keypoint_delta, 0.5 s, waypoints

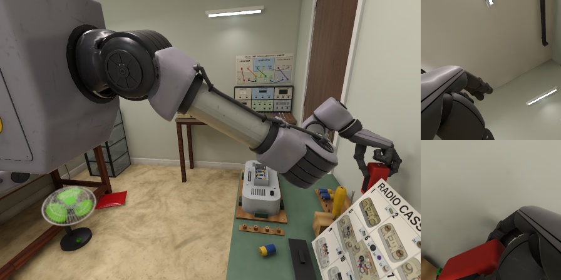R 483 331 555, 9 94 -34, 96 -16 -21, 36, tips 15 21 124, 23 71 125, 5 72 125, -12 43 56, -28 40 51. L -547 209 733, 33 16 93, 1 98 -18, 96, tips 15 12 123, 26 -105 124, 5 -106 125, -16 -106 122, -40 -102 103. Base. Camera 590, -1 35 94, 100 4 0

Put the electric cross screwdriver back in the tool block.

R501535499512497499484503505t504545482i499478493m500478491r500500500l500500500 L500500500i500500500m500500500 B500500500
